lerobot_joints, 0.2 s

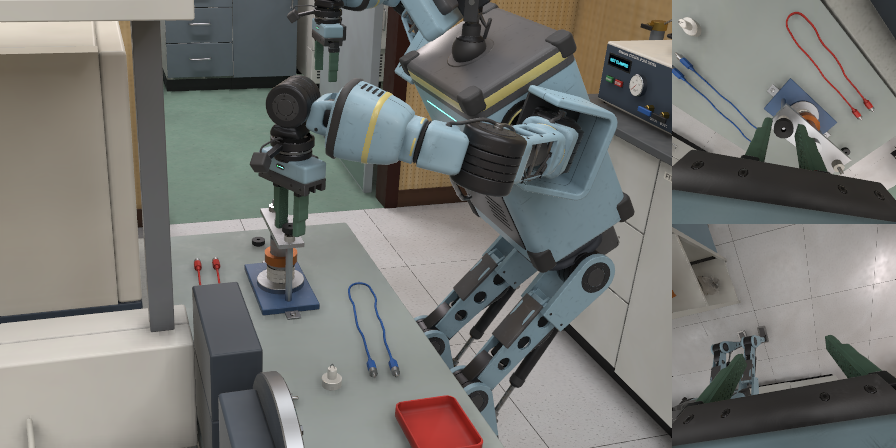R joints 60 115 -6 127 123 -96 31, 305 -421 215, 0 0 -100, 0 -100 0, 110. L joints 135 45 -92 79 -81 100 -118, 586 321 154, 1 0 -100, 46 -89 0, 33. Torso joints 359. Base. Camera 901 1500 716, -29 -86 -42, -95 30 4
{"right_j1.pos": 60.0, "right_j2.pos": 115.0, "right_j3.pos": -5.9, "right_j4.pos": 126.8, "right_j5.pos": 122.8, "right_j6.pos": -96.0, "right_j7.pos": 30.8, "right_grip.pos": 100, "left_j1.pos": 135.2, "left_j2.pos": 45.4, "left_j3.pos": -91.9, "left_j4.pos": 79.3, "left_j5.pos": -81.5, "left_j6.pos": 99.9, "left_j7.pos": -118.1, "left_grip.pos": 30, "t1.pos": 358.6, "forward.pos": 0.0, "left.pos": 0.0, "turn_left.pos": 0.0}

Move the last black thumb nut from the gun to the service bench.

{"right_j1.pos": 60.0, "right_j2.pos": 114.9, "right_j3.pos": -6.1, "right_j4.pos": 126.8, "right_j5.pos": 122.7, "right_j6.pos": -96.0, "right_j7.pos": 30.8, "right_grip.pos": 100, "left_j1.pos": 135.8, "left_j2.pos": 45.3, "left_j3.pos": -93.1, "left_j4.pos": 79.2, "left_j5.pos": -80.8, "left_j6.pos": 99.3, "left_j7.pos": -135.2, "left_grip.pos": 15, "t1.pos": 359.3, "forward.pos": -0.1, "left.pos": 0.1, "turn_left.pos": 0.0}
